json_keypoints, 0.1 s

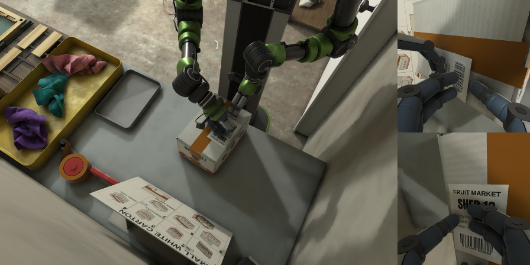R 406 38 170, 12 41 -90, -24 -87 -43, 10, tips 0 -14 145, 12 13 147, -12 13 147. L 323 49 179, 62 -17 -76, -73 21 -65, 14, tips 0 16 146, 12 -15 147, -12 -15 147. Base. Camera 838 112 1062, -40 -16 -90, -36 93 -1
{"right": {"points": [391.3, -11.3, 278.9, 409.3, 51.2, 176.9, 402.1, 24.6, 163.9], "thumb": [0.0, -14.2, 145.4], "index": [11.5, 13.2, 146.9], "middle": [-11.5, 13.4, 146.7]}, "left": {"points": [247.6, 69.8, 270.6, 310.2, 52.9, 168.2, 334.9, 45.9, 190.0], "thumb": [0.0, 15.8, 145.7], "index": [11.5, -14.8, 146.6], "middle": [-11.5, -15.2, 147.0]}, "base": [0.0, 0.0, 0.000]}

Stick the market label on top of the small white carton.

{"right": {"points": [391.7, -9.9, 273.2, 410.1, 55.1, 172.4, 401.6, 23.7, 157.0], "thumb": [0.0, -14.5, 145.5], "index": [11.5, 17.2, 147.9], "middle": [-11.5, 20.1, 149.4]}, "left": {"points": [248.0, 70.2, 270.6, 310.5, 53.2, 168.2, 335.1, 46.3, 189.8], "thumb": [0.0, 15.6, 145.9], "index": [11.5, -14.1, 146.6], "middle": [-11.5, -15.7, 147.0]}, "base": [-0.1, 0.0, 0.000]}
